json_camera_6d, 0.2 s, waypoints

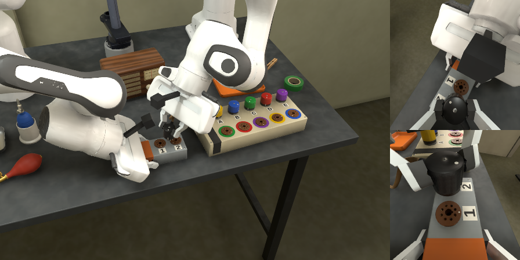R -118 62 1006, 75 28 60, 30 66 -69, 60. L -63 -5 979, -42 88 23, -73 -48 49, 30. Camera 758, 3 -73 -69
{"right": {"position": [-0.118, 0.062, 1.006], "rotation": [0.588, -0.697, -0.411, 0.301, 0.660, -0.689], "gripper": 0.060}, "left": {"position": [-0.063, -0.005, 0.979], "rotation": [-0.539, -0.037, -0.841, -0.728, -0.482, 0.488], "gripper": 0.030}}

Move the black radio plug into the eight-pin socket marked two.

{"right": {"position": [-0.118, 0.063, 1.007], "rotation": [0.594, -0.691, -0.411, 0.296, 0.663, -0.687], "gripper": 0.050}, "left": {"position": [-0.056, -0.006, 0.982], "rotation": [-0.616, -0.095, -0.782, -0.625, -0.545, 0.559], "gripper": 0.000}}
